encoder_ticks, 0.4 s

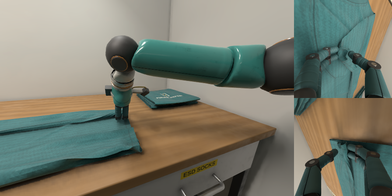R joints 90 24 -64 95 32 -80 -108, 570 100 33, 60 22 -77, -75 -18 -64, 24, tips 0 -21 146, 12 19 147, -12 20 147. L joints 93 143 -119 137 -161 23 85, 306 541 38, 60 22 -77, 72 26 64, 24, tips 0 21 145, 12 -19 146, -12 -20 146. Torso joints 406. Base. Head 0 15. Camera 192 0 183, 97 0 -26, 0 -100 0
3068,2321,1315,3133,2415,1133,815,24,0,-21,146,12,19,147,-12,20,147,3106,3672,692,3610,221,2309,3019,24,0,21,145,12,-19,146,-12,-20,146,406,0,0,2048,2047,2220

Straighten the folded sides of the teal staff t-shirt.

3070,2325,1317,3142,2419,1127,817,36,0,-27,146,12,26,147,-12,26,147,3098,3678,701,3615,227,2306,3014,36,0,27,145,12,-26,146,-12,-26,146,406,0,0,2048,2047,2220
